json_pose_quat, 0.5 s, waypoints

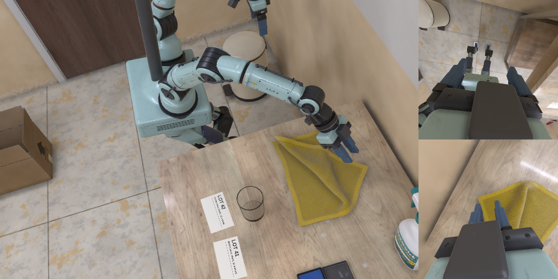R 385 -654 91, 37 -42 -83, -77 -64 -2, 30. L 292 -58 167, 0 0 -100, 0 -100 0, 94. Camera 19 -1342 1267, -2 61 -79, 95 -23 -19
{"right": {"position": [0.385, -0.654, 0.091], "rotation": [0.116, 0.864, -0.409, 0.269], "gripper": 0.030}, "left": {"position": [0.292, -0.058, 0.167], "rotation": [0.000, 1.000, 0.000, 0.000], "gripper": 0.094}}

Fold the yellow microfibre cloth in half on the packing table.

{"right": {"position": [0.414, -0.678, 0.077], "rotation": [0.107, 0.895, -0.321, 0.290]}}
